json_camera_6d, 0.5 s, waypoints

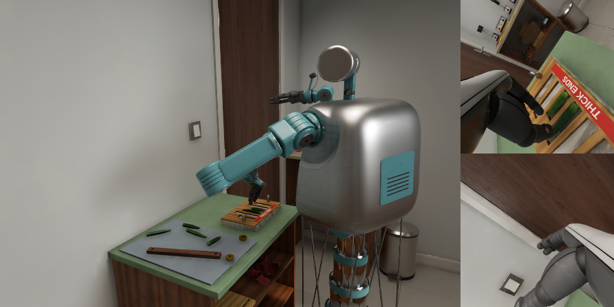R 212 -256 1507, -98 11 -15, -15 1 99, 96, tips 15 -12 123, 21 106 124, 4 106 125. L 98 206 1416, -19 91 37, -51 23 -83, 9, tips 15 -30 124, 16 -64 126, 6 -43 74. Base. Camera 615, -4 -97 -23
{"right": {"position": [0.212, -0.256, 1.507], "rotation": [-0.111, -0.994, -0.012, -0.153, 0.005, 0.988], "gripper": 0.096, "thumb": [0.015, -0.012, 0.123], "index": [0.021, 0.106, 0.124], "middle": [0.004, 0.106, 0.125]}, "left": {"position": [0.098, 0.206, 1.416], "rotation": [0.839, 0.344, -0.422, -0.511, 0.230, -0.828], "gripper": 0.009, "thumb": [0.015, -0.030, 0.124], "index": [0.016, -0.064, 0.126], "middle": [0.006, -0.043, 0.074]}, "base": [0.000, 0.000, 0.000]}

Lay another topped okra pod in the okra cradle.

{"right": {"position": [0.212, -0.256, 1.507], "rotation": [-0.111, -0.994, -0.012, -0.153, 0.005, 0.988], "gripper": 0.096, "thumb": [0.015, -0.012, 0.123], "index": [0.021, 0.106, 0.124], "middle": [0.004, 0.106, 0.125]}, "left": {"position": [0.076, 0.200, 1.401], "rotation": [0.881, 0.309, -0.359, -0.437, 0.240, -0.867], "gripper": 0.015, "thumb": [0.015, -0.026, 0.124], "index": [0.016, -0.068, 0.126], "middle": [0.006, -0.043, 0.074]}, "base": [0.000, 0.000, 0.000]}
